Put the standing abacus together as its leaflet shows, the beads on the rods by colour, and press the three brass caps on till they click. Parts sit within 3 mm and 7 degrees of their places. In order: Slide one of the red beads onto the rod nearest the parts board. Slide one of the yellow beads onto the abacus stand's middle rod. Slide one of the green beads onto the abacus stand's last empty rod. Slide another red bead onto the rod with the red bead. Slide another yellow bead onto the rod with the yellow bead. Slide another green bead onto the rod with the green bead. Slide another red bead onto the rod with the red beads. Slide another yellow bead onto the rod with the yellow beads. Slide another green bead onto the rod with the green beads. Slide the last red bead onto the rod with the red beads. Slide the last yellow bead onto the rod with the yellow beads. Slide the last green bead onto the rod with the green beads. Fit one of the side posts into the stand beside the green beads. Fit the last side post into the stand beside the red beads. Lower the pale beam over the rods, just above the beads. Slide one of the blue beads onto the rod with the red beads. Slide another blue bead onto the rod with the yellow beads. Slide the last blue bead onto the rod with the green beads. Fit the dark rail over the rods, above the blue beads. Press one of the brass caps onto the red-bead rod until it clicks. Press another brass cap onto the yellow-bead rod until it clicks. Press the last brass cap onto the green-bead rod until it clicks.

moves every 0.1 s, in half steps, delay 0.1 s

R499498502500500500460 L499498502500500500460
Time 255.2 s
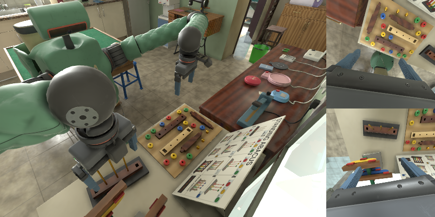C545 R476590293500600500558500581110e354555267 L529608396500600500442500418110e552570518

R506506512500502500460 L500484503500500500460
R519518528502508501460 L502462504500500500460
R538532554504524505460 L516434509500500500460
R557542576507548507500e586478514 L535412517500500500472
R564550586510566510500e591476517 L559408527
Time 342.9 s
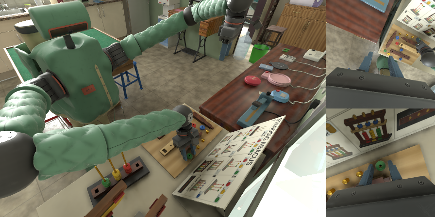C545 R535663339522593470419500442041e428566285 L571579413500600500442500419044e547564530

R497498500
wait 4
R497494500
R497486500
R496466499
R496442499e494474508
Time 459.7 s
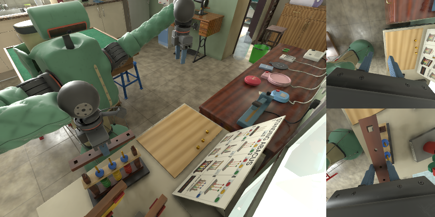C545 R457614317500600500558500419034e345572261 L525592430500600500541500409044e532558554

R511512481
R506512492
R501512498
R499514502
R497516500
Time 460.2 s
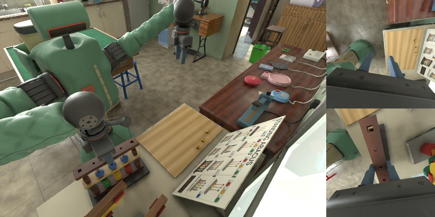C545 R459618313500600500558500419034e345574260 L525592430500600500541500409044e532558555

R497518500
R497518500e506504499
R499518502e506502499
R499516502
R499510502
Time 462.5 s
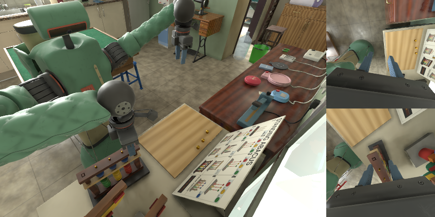C545 R480615322500600500537500407044e368564264 L526592430500600500541500409044e532558554

R613522552500572497500e629472539
R615528551500576497500e630478544
R614536550500576497500e628484551
R610540548501574498500e623492552
R609544547501572498500e622498556
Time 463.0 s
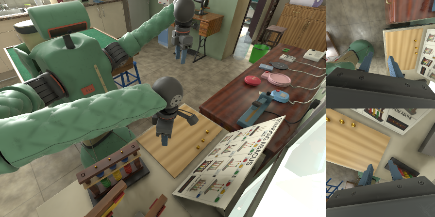C545 R510622335500600500476500403044e399555275 L526592430500600500541500409044e532558555

R607552546498568499500
R603562545498564499500
R596572540500556497500
R584580534500544497500
R560582525500526497500
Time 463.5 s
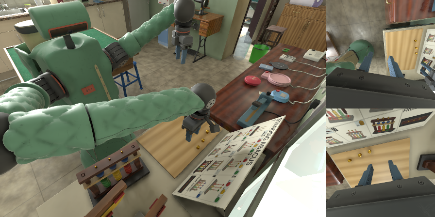C545 R537636347499600500426499432044e427556289 L526592430500600500541500409044e532557554

R536578515500512497500
R512556504e533536508
R502538501e523526506
R497518500e517518504
Re512516504
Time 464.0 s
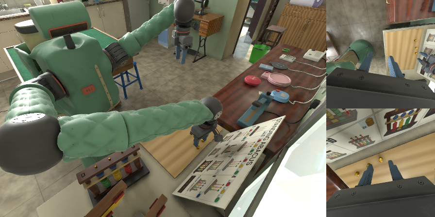C545 R547654351500600500419500442044e439564294 L525592430500600500541500409044e532557554

hold
hold
R498496499
hold
R497496498
hold
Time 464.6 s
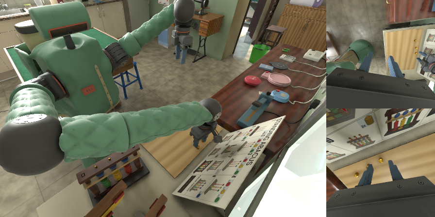C545 R547655351500600500419500442044e439564294 L526592430500600500541500409044e532557554

R497496498
hold
hold
hold
R497496500500500500484
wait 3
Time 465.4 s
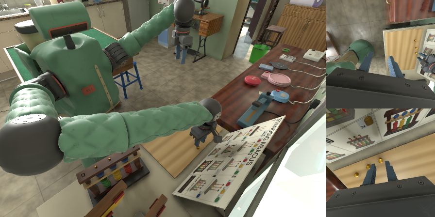C545 R547654351500600500419500442028e439564294 L526592430500600500541500409044e532557554

R497506500
R497520500
R496530502
R497530500
R497526500
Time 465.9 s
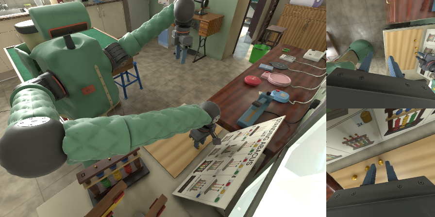C545 R546659351500600500419500442028e439566293 L526592430500600500541500409044e532557554

R497524500
R497518500
R497508500
hold
hold
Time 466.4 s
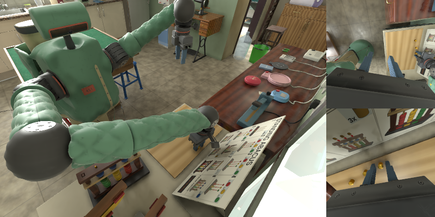C545 R546664351500600500419500442028e441569293 L526592430500600500541500409044e532557554

R497496500500500500472
hold
R498498499
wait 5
R497496500
R497490500
R497480500
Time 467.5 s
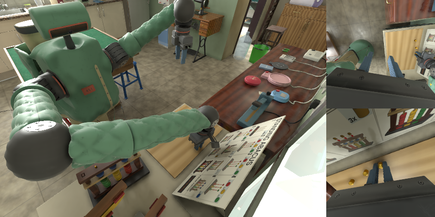C545 R547664351500600500419500442014e441569293 L526592430500600500541500409044e532557554

R496458499
R492432497
R479406492e477462498
R461390485e460452491
R438388476e441450480
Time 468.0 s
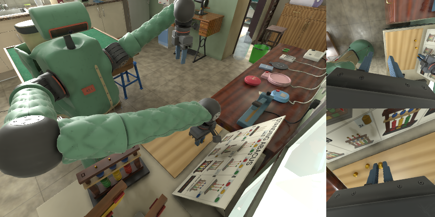C545 R545651351500600499419500442014e437562293 L526592430500600500541500409044e532557554

R423398471
R410408464
R403418461
R395428458
R391434458
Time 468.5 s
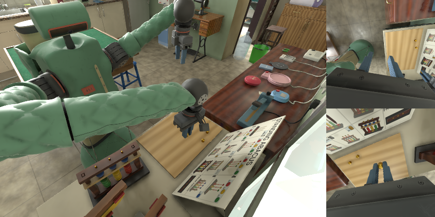C545 R526627343501600499419500442014e415550285 L525592430500600500541500409044e532557554

R387442455e396488464
R386448454e392492466
R383456455e389502466
R380462452e385512466
R378472451e384522467
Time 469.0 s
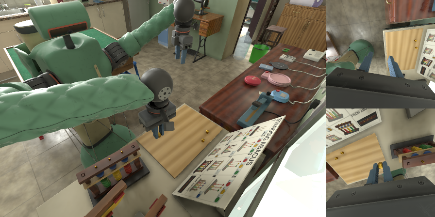C545 R494612331501600500419500442014e378547273 L525592430500600500541500409044e532558555

R380482452e384528470
R397498459e404534477
R420512468e428534481
R452522481
R483522493
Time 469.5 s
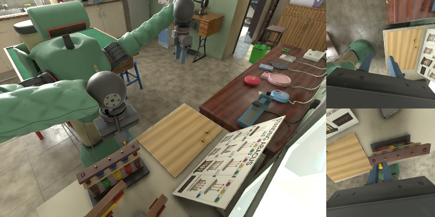C545 R469611321501600500419500442014e354554268 L525592430500600500541500409044e532558555

R497514500
R499504502
hold
hold
hold
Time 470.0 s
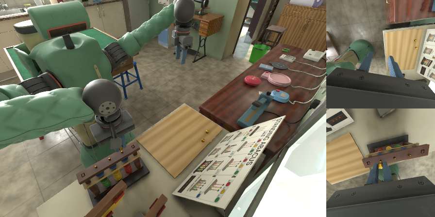C545 R468613320500600500419500442014e354555267 L525592430500600500541500409044e532558554

hold
R499500502
hold
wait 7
R497510500
R497522500
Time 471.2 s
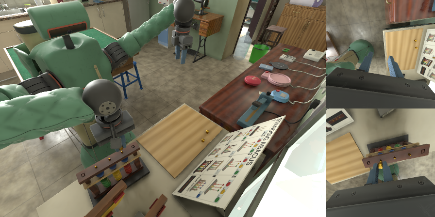C545 R469614320500600500419500442014e354555267 L525592430500600500541500409044e532558555

R497526500
R497520500
R497516500
R497514500
R499516502
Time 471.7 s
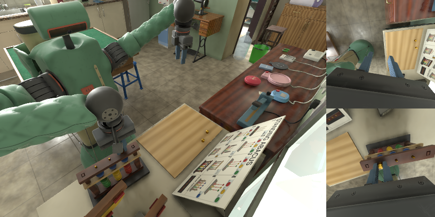C545 R468619320500600500419500442014e355557266 L525592430500600500541500409044e532558554

R499514502
R499514502
R499514502
hold
hold
R499504502e509498501
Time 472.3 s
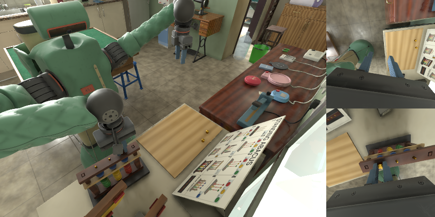C545 R468621320500600499419500442014e355558266 L525592430500600500541500409044e532558554

R499496502e506496502
R499494502e504498501
hold
hold
hold
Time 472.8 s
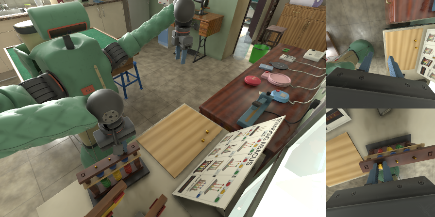C545 R468621320500600500419500442014e355557266 L525592430500600500541500409044e532558554

R497498500
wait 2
L497498500
R499496502500500500514
hold
R499494502
hold
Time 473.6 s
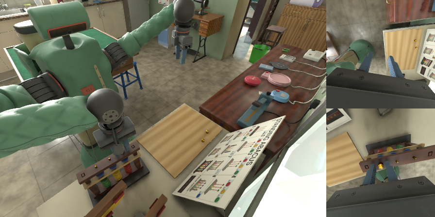C545 R469620320500600500419500442028e355557266 L525592430500600500541500409044e532558555

hold
R497498500
R497496500
R497480500
R499460502
R519456511
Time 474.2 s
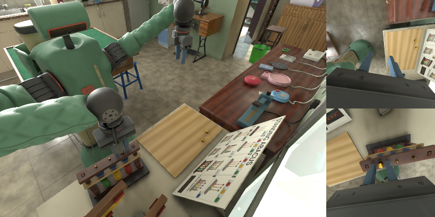C545 R468619320500600500419500442028e355556267 L525592430500600500541500409044e532558555

R547462523
R580480539e597464522
R602494549e621464529
R611506554e634474532
R615514556e634484535
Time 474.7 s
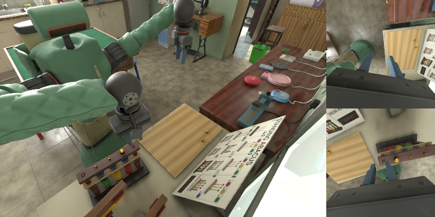C545 R483612327500600500419499442028e371549271 L525592430500600500541500409044e532558554

R615522556e636492539
R613524555e632500541
R608530551e627508542
R610534552
R607540550
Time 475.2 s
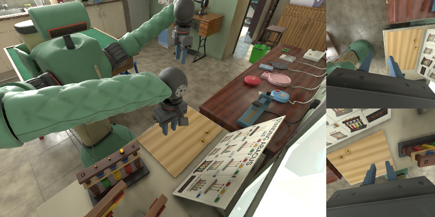C545 R513618342499600500419499442028e403546282 L526592430500600500541500409044e532558554

R608546551
R603554548
R597562546e610542552
R591574541e603548552
R583582538
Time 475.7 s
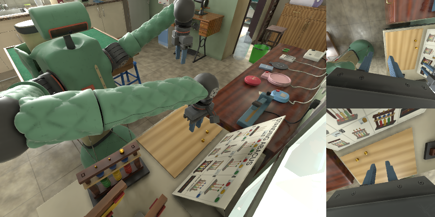C545 R540631354499600500419499442028e431552294 L526592430500600500541500409044e532558554

R561584528
R537578516
R514558505
R503542502
R498520499
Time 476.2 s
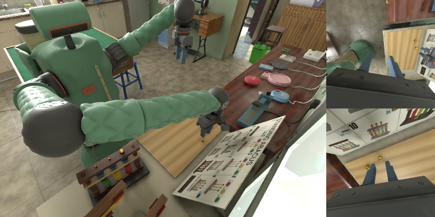C545 R555651361499600500419499442028e447563302 L526592430500600500541500409044e532557554

hold
hold
hold
hold
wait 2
R496496499
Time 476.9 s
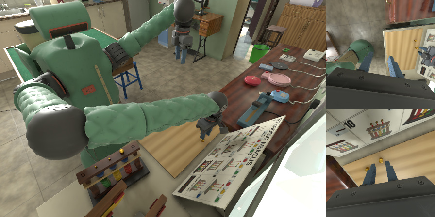C545 R555654361500600500419500442028e447565302 L525592430500600500541500409044e532557554

hold
hold
hold
R497514500
R497528500
R496536499
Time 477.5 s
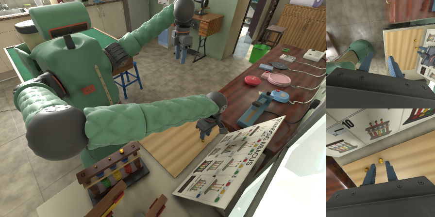C545 R554656361500600500419500442028e447565302 L525592430500600500541500409044e532557554

R497530500
R497528500
R497522500
R496512499
hold
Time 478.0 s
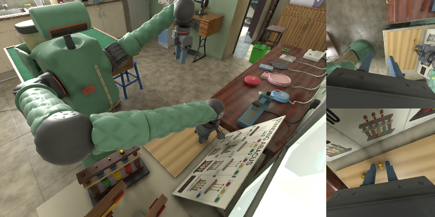C545 R554664361500600500419500442028e449569301 L525592430500600500541500409044e532557554

hold
hold
R498496499500500500472
hold
hold
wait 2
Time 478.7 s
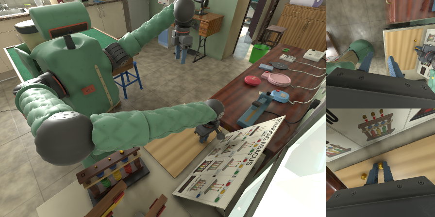C545 R554664361500600500419499442014e449569301 L525592430500600500541500409044e532557554

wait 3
R497494500
R497486500
R497466500
R496440499
R481412492e481464499
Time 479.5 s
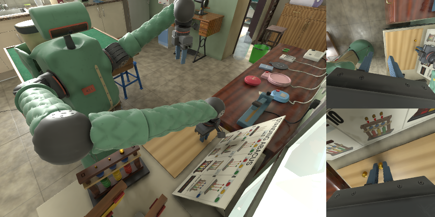C545 R554660361500600500419500442014e449568301 L526592430500600500541500409044e532557554

R460394480e460452487
R439388469e439448472
R418396460e424454462
R403410454e413462454
R396422449e405468451
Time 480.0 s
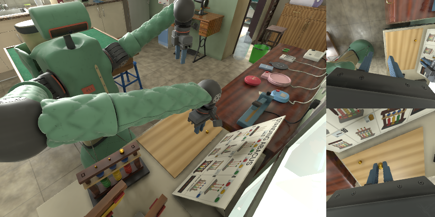C545 R538633353501600499419500442014e429552293 L525592430500600500541500409044e532557554

R391430446e401474450
R389438446e398482451
R385444444e392490452
R382450442e387496453
R382456442e386502457
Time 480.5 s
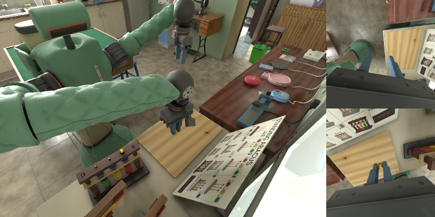C545 R513619340501600499419500442014e405546282 L525592430500600500541500409044e532558554

R379460440e381508458
R376464440e378516461
R379470440e379522464
R377476438e375530469
R377484438e376540472
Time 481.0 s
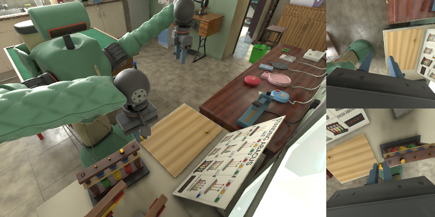C545 R480609324501600500419500442014e365549270 L525592430500600500541500409044e532558555

R385496444e385546476
R402508451e402548480
R432520467e439538486
R465524483
R489518495
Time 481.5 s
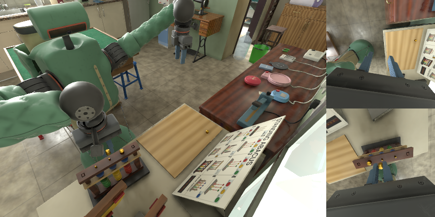C545 R460611314500600500419500442014e344559266 L525592430500600500541500409044e532558555

hold
hold
R498498503
hold
hold
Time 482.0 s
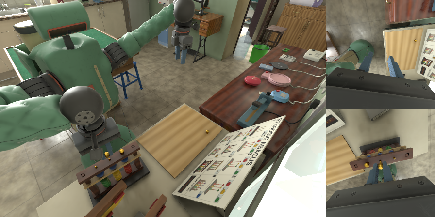C545 R459614313500600499419500442014e342560266 L525592430500600500541500409044e532558554

hold
R500498503
hold
R499498502
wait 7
R497510500
R497522500
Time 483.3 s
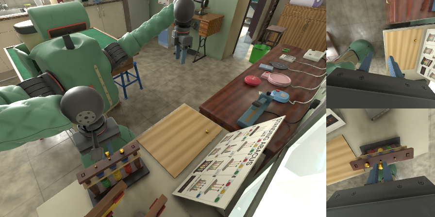C545 R459614314500600500419500442014e343560266 L525592430500600500541500409044e532558554

R497526500
R499522502
R499518502
R497516500
R499514502
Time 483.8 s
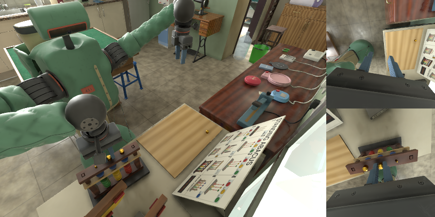C545 R459620313500600499419499442014e343562265 L525592430500600500541500409044e532558554

R499516502
Re508500499
hold
hold
hold
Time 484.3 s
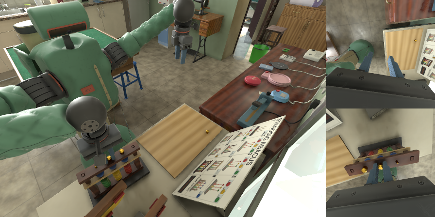C545 R459621313500600499419499442014e343562265 L525592430500600500541500409044e532558554

R499504502
R498496503
hold
R498494503
hold
hold
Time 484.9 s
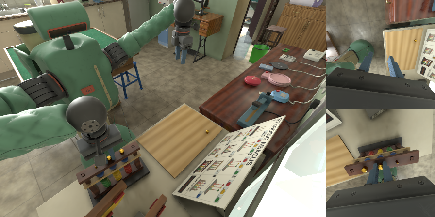C545 R459621313500600499419499442014e343562265 L525592430500600500541500409044e532558554

R499496502
hold
hold
hold
R499498502
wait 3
R499498502500500500514
R499496502
hold
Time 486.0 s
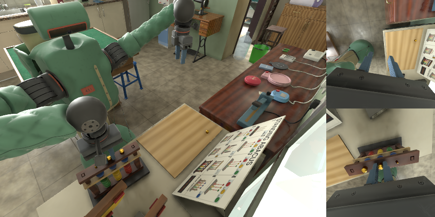C545 R459621313500600499419499442028e343562265 L525592430500600500541500409044e532558554

R499496502501500498500
hold
R497496500
hold
R499482502
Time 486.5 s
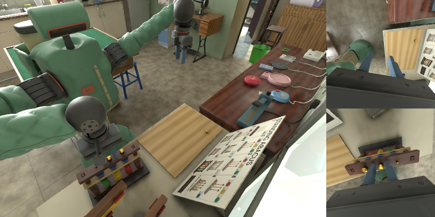C545 R459620313500600500419500442028e343563265 L525592430500600500541500409044e532558554

R499462502
R518452513
R547460530
R581478552e605448517
R603492562e629446524
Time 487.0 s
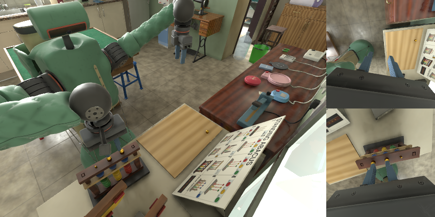C545 R466613317500600500419500442028e348558266 L525592430500600500541500409044e532558555

R616502569e643454529
R616508571e648468533
R616512571e646478536
R613516569e642486541
R614520567e642494545
